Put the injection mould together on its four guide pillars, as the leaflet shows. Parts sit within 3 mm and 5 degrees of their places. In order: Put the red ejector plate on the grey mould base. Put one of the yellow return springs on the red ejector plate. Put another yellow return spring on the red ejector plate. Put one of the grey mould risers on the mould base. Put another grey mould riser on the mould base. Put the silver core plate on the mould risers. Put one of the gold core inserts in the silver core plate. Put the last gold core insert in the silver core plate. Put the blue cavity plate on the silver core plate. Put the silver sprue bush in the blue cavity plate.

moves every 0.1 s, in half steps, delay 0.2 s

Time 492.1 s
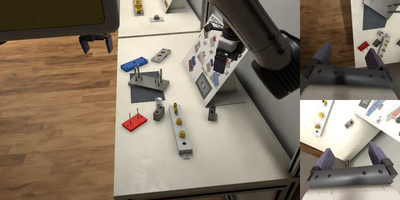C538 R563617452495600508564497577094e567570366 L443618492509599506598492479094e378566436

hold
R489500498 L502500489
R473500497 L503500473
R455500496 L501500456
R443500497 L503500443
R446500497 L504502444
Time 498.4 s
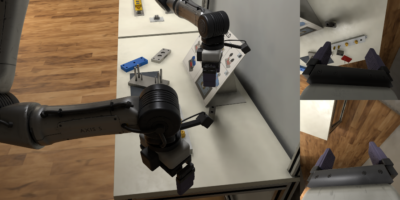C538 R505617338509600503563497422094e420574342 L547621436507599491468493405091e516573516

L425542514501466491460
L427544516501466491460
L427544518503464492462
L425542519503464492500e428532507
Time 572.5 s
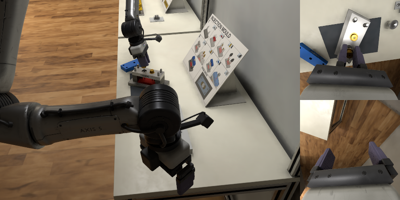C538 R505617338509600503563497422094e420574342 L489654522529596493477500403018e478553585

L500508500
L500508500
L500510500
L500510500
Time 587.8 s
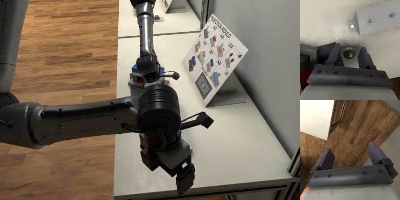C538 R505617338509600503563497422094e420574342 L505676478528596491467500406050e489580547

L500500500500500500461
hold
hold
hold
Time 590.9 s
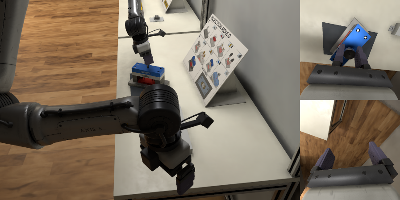C538 R505617338509600503563497422094e420574342 L494650521529596502508500400030e477555584

L500510500
L500510500
L500510500
L500510500
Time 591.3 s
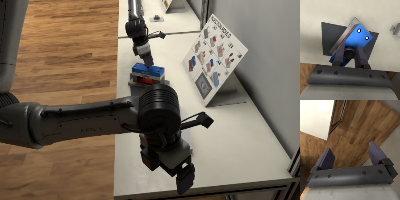C538 R505617338509600503563497422094e420574342 L494652521529596502508500400030e476556583

L500510500
L500510500
L500510500
L500510500
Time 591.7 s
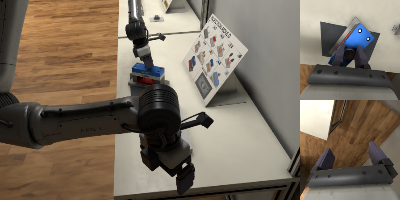C538 R505617338509600503563497422094e420574342 L494655521529596502508500400030e476557583

hold
hold
L500500500
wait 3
L500500500500500500511
hold
hold
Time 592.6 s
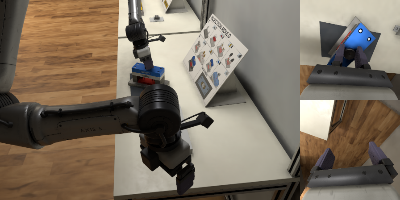C538 R505617338509600503563497422094e420574342 L494656521529596502508500400030e476558582

hold
hold
L500484500
L499466502500500500504
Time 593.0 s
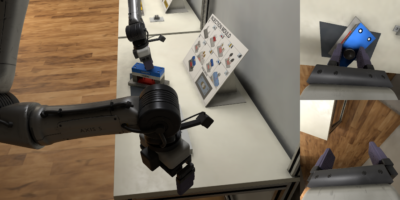C538 R505617338509600503563497422094e420574342 L494656521529596502508500400041e476558582

L486444508
L470428514
L457424520
L449430525
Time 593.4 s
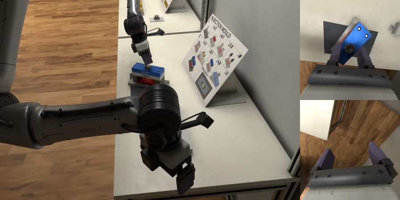C538 R505617338509600503563497422094e420574342 L492646522529596502508500400045e476554585

L453446523
L464464516
L481482507
hold
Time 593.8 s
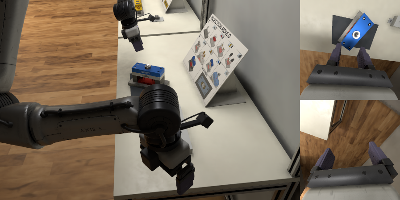C538 R505617338509600503563497422094e420574342 L482633527529596502508500400045e472543593

hold
hold
hold
hold
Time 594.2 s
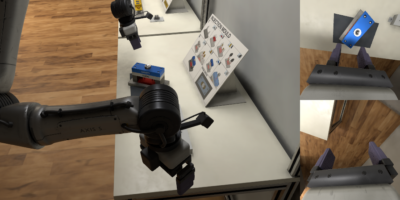C538 R505617338509600503563497422094e420574342 L481631527529596502508500400045e471541594

hold
hold
hold
hold
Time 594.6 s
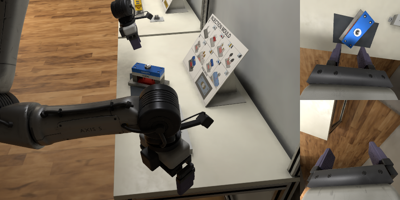C538 R505617338509600503563497422094e420574342 L481631527529596502508500400045e471541594

hold
